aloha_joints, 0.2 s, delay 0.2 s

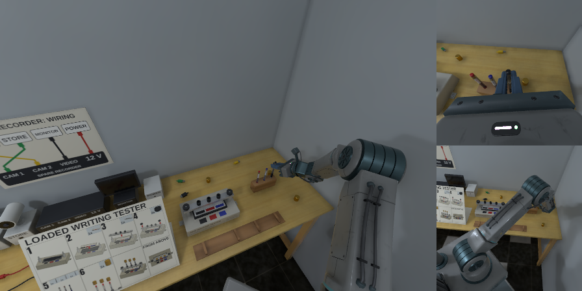R joints 5 55 7 91 92 42 42, 723 159 902, 45 72 -53, 84 -54 0, 8. Torso joints 548. Base. Camera 3 182 1571, 72 29 -63, 38 -93 0
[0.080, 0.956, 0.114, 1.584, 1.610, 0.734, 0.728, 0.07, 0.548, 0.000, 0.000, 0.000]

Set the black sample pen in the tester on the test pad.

[0.069, 0.820, 0.089, 1.588, 1.462, 0.780, 0.919, 0.00, 0.548, 0.000, 0.000, 0.000]
